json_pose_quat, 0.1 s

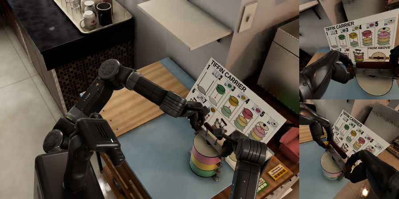R 615 -66 198, -18 23 -96, 80 60 -1, 18, tips 15 30 124, 23 62 125, 7 65 125, -10 41 62, -21 39 56. L 589 77 196, 18 -23 -96, -80 -61 0, 18, tips 15 -30 124, 25 -63 125, 6 -64 125, -10 -40 62, -21 -39 56. Base. Camera 111 -484 1088, 30 62 -73, 90 -43 1
{"right": {"position": [0.615, -0.066, 0.198], "rotation": [0.134, -0.440, -0.886, -0.064], "gripper": 0.018, "thumb": [0.015, 0.030, 0.124], "index": [0.023, 0.062, 0.125], "middle": [0.007, 0.065, 0.125], "ring": [-0.010, 0.041, 0.062], "little": [-0.021, 0.039, 0.056]}, "left": {"position": [0.589, 0.077, 0.196], "rotation": [0.064, 0.886, -0.440, 0.131], "gripper": 0.018, "thumb": [0.015, -0.030, 0.124], "index": [0.025, -0.063, 0.125], "middle": [0.006, -0.064, 0.125], "ring": [-0.010, -0.040, 0.062], "little": [-0.021, -0.039, 0.056]}, "base": [0.000, 0.000, 0.000]}

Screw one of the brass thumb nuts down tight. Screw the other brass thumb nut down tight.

{"right": {"position": [0.615, -0.065, 0.199], "rotation": [0.116, -0.614, -0.775, -0.090], "gripper": 0.003, "thumb": [0.016, 0.043, 0.120], "index": [0.023, 0.056, 0.123], "middle": [0.006, 0.058, 0.123], "ring": [-0.010, 0.041, 0.060], "little": [-0.020, 0.040, 0.054]}, "left": {"position": [0.590, 0.077, 0.196], "rotation": [0.092, 0.776, -0.614, 0.115], "gripper": 0.004, "thumb": [0.016, -0.043, 0.121], "index": [0.023, -0.055, 0.123], "middle": [0.006, -0.057, 0.123], "ring": [-0.010, -0.040, 0.060], "little": [-0.020, -0.040, 0.054]}}
